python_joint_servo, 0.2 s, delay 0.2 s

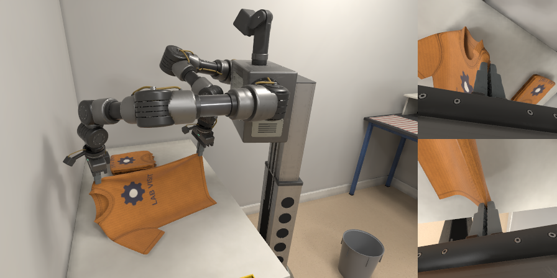R joints 107 -23 -109 125 -74 5 25, 286 -3 209, 12 -23 -97, 47 -84 26, 4. L joints 94 24 -108 66 -62 14 -15, 672 212 209, 13 -23 -97, 47 -84 26, 3. Torso joints 830. Base. Camera 346 1066 730, -9 -92 -39, -100 8 2
right.servo_j([1.862, -0.409, -1.906, 2.173, -1.285, 0.092, 0.444])
right.gripper.move(0.004)
left.servo_j([1.642, 0.418, -1.877, 1.150, -1.083, 0.246, -0.266])
left.gripper.move(0.003)
torso.move(0.830)
base.move(0.000, 0.000, 0.000)

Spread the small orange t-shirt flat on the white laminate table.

right.servo_j([2.015, -0.382, -1.916, 2.170, -1.279, 0.175, 0.231])
left.servo_j([1.670, 0.565, -1.798, 1.265, -1.057, 0.198, -0.160])
left.gripper.move(0.000)
